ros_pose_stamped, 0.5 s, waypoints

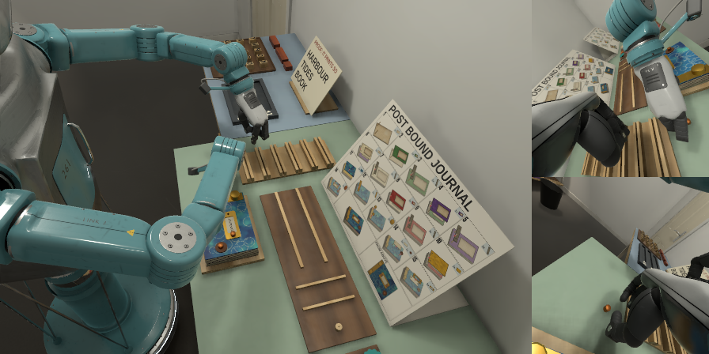R 492 29 29, 0 0 -100, 17 98 0, 11, tips 18 29 106, 17 66 108, 6 43 74. L 580 73 114, 0 0 -100, -47 88 0, 0, tips 21 -44 80, 18 -48 125, 6 -44 75. Base. Camera 425 -648 781, 17 65 -74, 97 -25 1
right_pose: {position: {x: 0.4922, y: 0.0288, z: 0.0294}, orientation: {x: 0.088, y: 0.996, z: -0.001, w: 0.000}}
right_gripper: {position: 0.0110}
right_thumb: {thumb_x: 0.0176, thumb_y: 0.0286, thumb_z: 0.1064}
right_index: {index_x: 0.0174, index_y: 0.0658, index_z: 0.1078}
right_middle: {middle_x: 0.0063, middle_y: 0.0434, middle_z: 0.0741}
left_pose: {position: {x: 0.5798, y: 0.0726, z: 0.1139}, orientation: {x: -0.244, y: 0.970, z: 0.002, w: 0.001}}
left_gripper: {position: 0.0000}
left_thumb: {thumb_x: 0.0214, thumb_y: -0.0440, thumb_z: 0.0802}
left_index: {index_x: 0.0175, index_y: -0.0478, index_z: 0.1246}
left_middle: {middle_x: 0.0058, middle_y: -0.0438, middle_z: 0.0748}
base: {forward: 0.0000, left: 0.0000, turn_left: 0.000}

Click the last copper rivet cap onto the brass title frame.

right_pose: {position: {x: 0.4858, y: 0.0329, z: -0.0046}, orientation: {x: 0.088, y: 0.996, z: -0.001, w: 0.000}}
right_gripper: {position: 0.0112}
right_thumb: {thumb_x: 0.0176, thumb_y: 0.0287, thumb_z: 0.1064}
right_index: {index_x: 0.0174, index_y: 0.0658, index_z: 0.1077}
right_middle: {middle_x: 0.0066, middle_y: 0.0436, middle_z: 0.0742}
left_thumb: {thumb_x: 0.0214, thumb_y: -0.0441, thumb_z: 0.0801}
left_index: {index_x: 0.0175, index_y: -0.0479, index_z: 0.1248}
left_middle: {middle_x: 0.0058, middle_y: -0.0438, middle_z: 0.0747}
base: {forward: 0.0001, left: -0.0002, turn_left: 0.000}
